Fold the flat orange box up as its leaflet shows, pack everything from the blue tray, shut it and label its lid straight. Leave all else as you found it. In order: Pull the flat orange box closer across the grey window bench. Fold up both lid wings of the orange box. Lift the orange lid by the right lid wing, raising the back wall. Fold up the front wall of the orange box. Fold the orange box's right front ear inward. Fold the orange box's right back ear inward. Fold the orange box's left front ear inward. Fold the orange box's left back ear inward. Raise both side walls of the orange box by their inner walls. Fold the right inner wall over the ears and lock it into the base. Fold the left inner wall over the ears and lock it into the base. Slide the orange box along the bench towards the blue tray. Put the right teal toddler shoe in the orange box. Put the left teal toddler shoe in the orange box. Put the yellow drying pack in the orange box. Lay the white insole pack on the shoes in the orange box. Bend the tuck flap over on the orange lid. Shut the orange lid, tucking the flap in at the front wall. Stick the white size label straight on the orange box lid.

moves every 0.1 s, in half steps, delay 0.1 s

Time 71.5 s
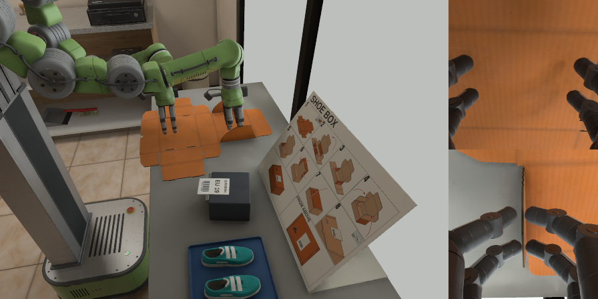C539 R509643466505600501482500598009t518486646i518511645m482511645r482489645e433584439 L447653485500600500481500598094t518555646i518445647m482445647r482555647e375610507

hold
Rr500499501
R496498501
R494496499 L497496500
hold
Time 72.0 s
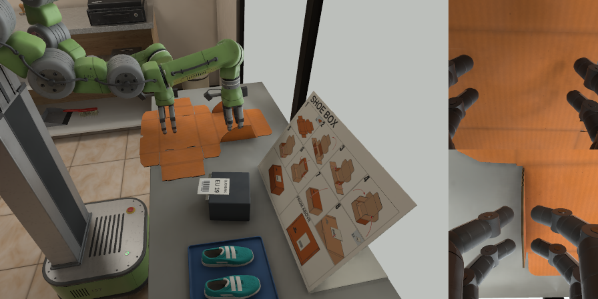C539 R509643466505600501481500598015t518484646i518515646m482515646r482484647e432584439 L447653485500600500481501598094t518555646i518445647m482445647r482555647e375610507

L497498500
hold
hold
R501528502t500499500i500502500m500502500r500499500 L501520502
R504556502t500500501i500501500m500501500r500500499 L501540502
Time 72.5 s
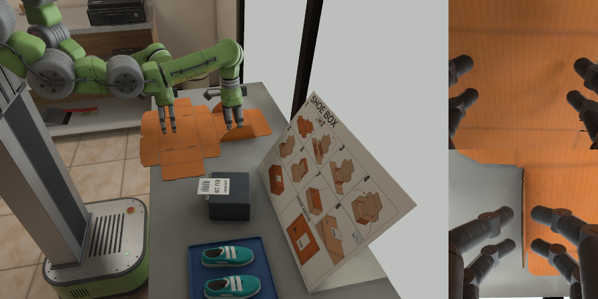C539 R508642466505600501481500598015t518484646i518515646m482515646r482484647e432584439 L447653485500600500481501598094t518555646i518445647m482445647r482555647e375610507

R503560500t500500501r500500499 L501542502
R502546499t500501500r500501500 L500532500
R499526498r500500501 L496522501
hold
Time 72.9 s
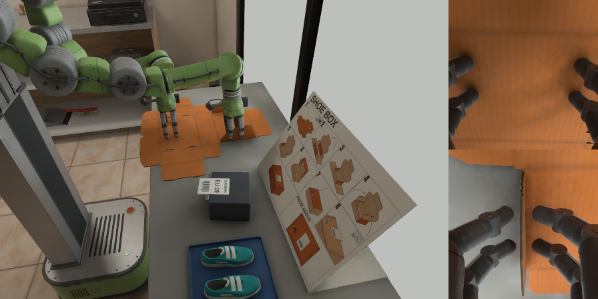C539 R509654466505600501481500598016t518484647i518516646m482516646r482484646e433586439 L447659485501600500481501598094t518555646i518446646m482446646r482556646e375612507

L496522501501500502500r500498501
Rt500503500i500498501m500498501r500503500 Lm500499500
R501500502t500505500i500496501m500496501r500506500
Rt500505500i500496500m500496500 Li500498501r500497501
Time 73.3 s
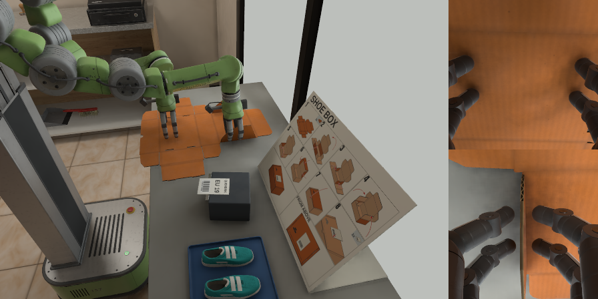C539 R509655466506600501481500598015t518485647i518516646m482516646r482484647e434586439 L447659485501600500481501598094t518556646i518446646m482446646r482557646e375612507

Rt500505500i500494500m500494500r500506500 Lt500499501m500498500r500496502
Rt500505500i500494500m500494500r500506500
R502500499t500505500i500495500m500495500r500506500
Rt500500499i500494500m500494500 Lt500498500i500497501m500498500r500495501
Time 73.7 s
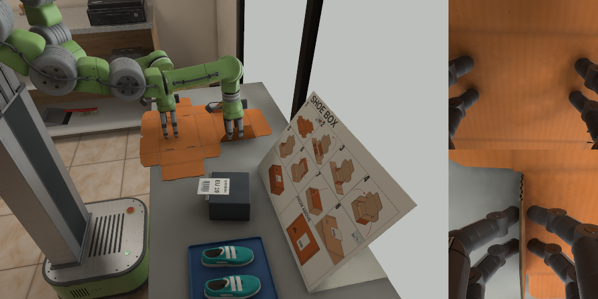C539 R509655466506600501481500598003t518491647i518510647m482510647r482491647e434586439 L448659485501600500481500598094t518556647i518446646m482446646r482557646e375612507

Rt500505497i500491496m500491496r500509496 Lt500498500r500495501
Rt500515492i500477487m500477487r500522487
Rt500525486i500467477m500467477r500535476 Lr500495502
Rt500525485i500466476m500466476r500537474 Lr500494502
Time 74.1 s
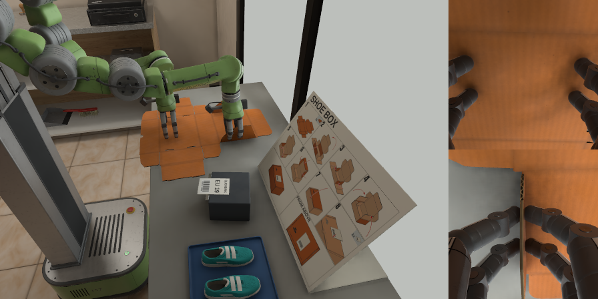C539 R509655466506600501481500598000t518493646i518507647m482507647r482493647e434586439 L447659485501600500481500598094t518555647i518446646m482445646r482556646e375612507

Rr500536474
Li500497501
Lm500501500
Rr500535475 Lr500493502
Li500496501
hold
R503500500
R504502499 Li500496501r500492502
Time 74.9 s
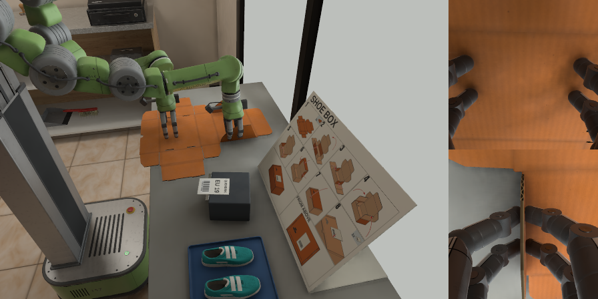C539 R509655466506600501481500598000t518494646i518507646m482507646r482494646e434586439 L447659485501600500481500598093t518555647i518446647m482445646r482556647e375612507

hold
hold
R500480500500500497500 Li500496501
R494460499501500494500 Lt500501500
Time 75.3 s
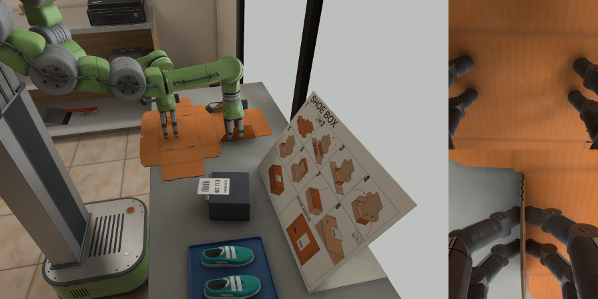C539 R509655466505600501481500598000t518494646i518507646m482507646r482494646e434586439 L447658485501600500481500598093t518554647i518445647m482445646r482556647e375612507

R486448499500500500500 Li500495501r500492502
R479444497
R466446494500500500500 Lr500491501
R455450493502500490500 Li500495500
